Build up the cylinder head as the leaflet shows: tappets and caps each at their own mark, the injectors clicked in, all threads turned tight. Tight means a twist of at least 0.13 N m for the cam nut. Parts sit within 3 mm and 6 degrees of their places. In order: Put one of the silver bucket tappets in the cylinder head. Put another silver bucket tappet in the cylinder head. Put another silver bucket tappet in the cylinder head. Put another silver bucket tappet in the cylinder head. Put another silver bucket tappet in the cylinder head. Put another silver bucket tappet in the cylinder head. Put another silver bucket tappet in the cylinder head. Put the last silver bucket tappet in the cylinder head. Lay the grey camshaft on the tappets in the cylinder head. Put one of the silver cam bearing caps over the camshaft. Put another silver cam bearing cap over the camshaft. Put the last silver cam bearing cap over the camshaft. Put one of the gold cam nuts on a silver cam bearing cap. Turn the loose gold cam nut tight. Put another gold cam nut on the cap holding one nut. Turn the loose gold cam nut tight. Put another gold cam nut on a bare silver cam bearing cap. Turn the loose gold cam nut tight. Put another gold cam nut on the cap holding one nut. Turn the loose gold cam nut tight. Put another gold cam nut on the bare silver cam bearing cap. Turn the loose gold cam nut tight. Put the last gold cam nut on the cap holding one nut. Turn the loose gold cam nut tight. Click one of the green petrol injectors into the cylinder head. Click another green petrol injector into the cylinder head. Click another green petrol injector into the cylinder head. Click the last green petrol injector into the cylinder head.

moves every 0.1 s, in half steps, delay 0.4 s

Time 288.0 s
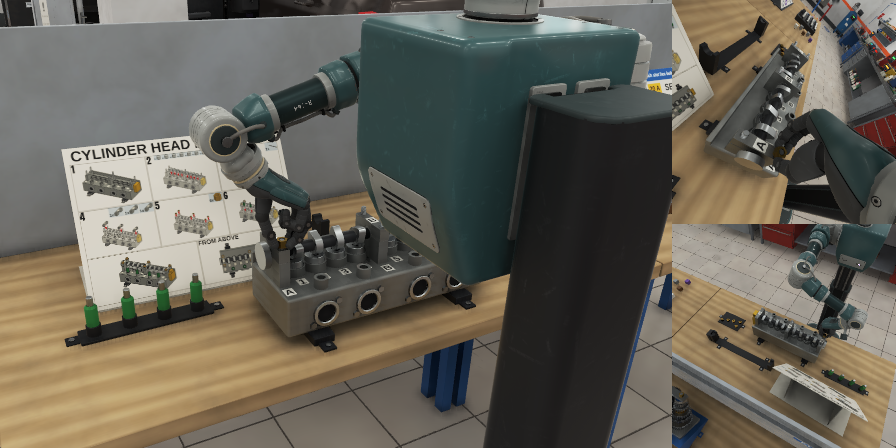C525 R483620489500600500594500534010t514534624i524560625m507558625r490540559l479540553e532549503

R504498502500614500500
R504498502499614501500t504513496r500501499
R504498502499614501500
R504496502499614501500
R504496502499614501500
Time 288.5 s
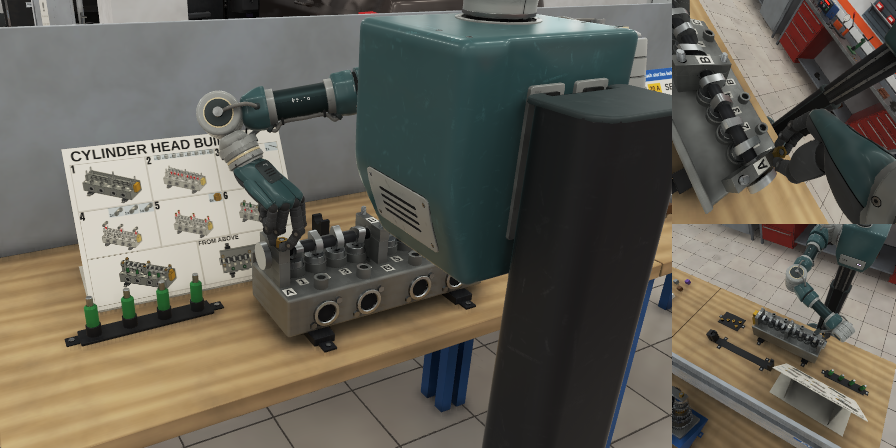C525 R482621489500600500581500441010t515534624i524560625m507558625r490541557l478542551e538557505

R504496502499614501500
R504496499499614501500
R504496499499614501500
R503496497500606503500
R502496496500596503500i498493498m499494497r500501499
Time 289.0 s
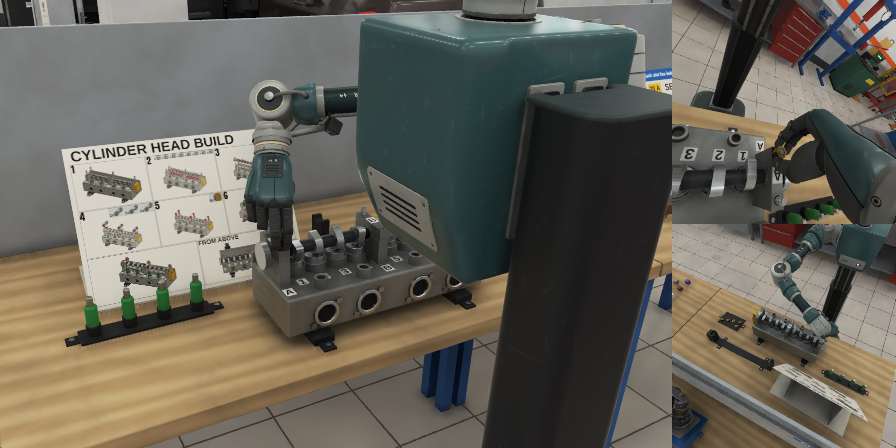C525 R482621489501600500497500400010t515534624i524560625m507558625r490542556l478542551e559561512

R500496494499576501500
R499496496499550501500
R497496494501528501500
R497496494501520501500e513532491
R495494491501516501500e515578475
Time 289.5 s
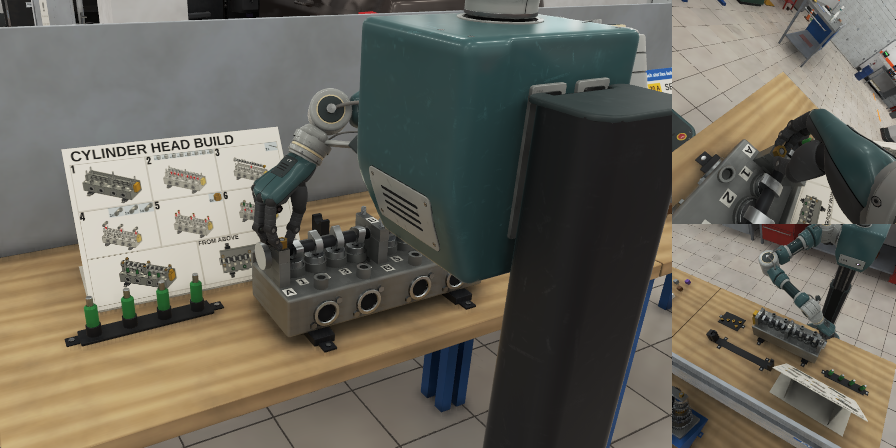C525 R483621490501600500418501443010t515535624i524561625m506559625r490542556l478542551e581560513

R493492490500516503500e509632448
R499494496501518501500e504654425
R501496499500520500500i500494498m500498499e497636421
R503498500500520500500e491596432
R501498501500514500500e494552459
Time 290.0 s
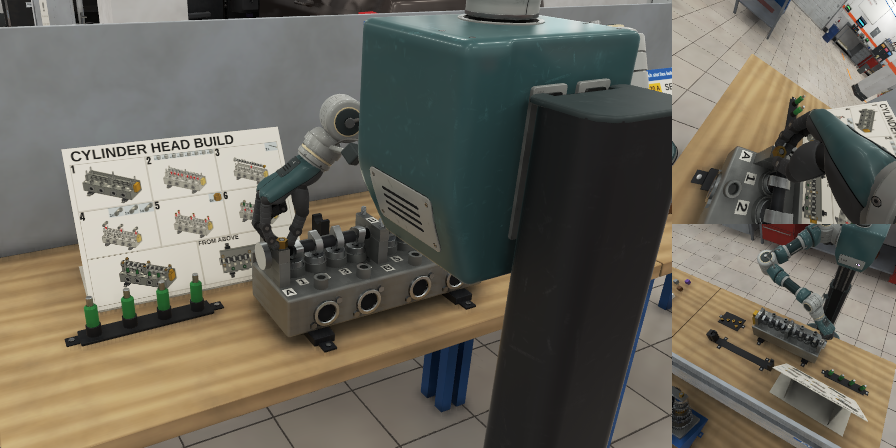C525 R483621490500600500405500469009t516534624i523561625m506557624r490543556l478542551e585566511

hold
hold
hold
hold
Rt501511496i498492497
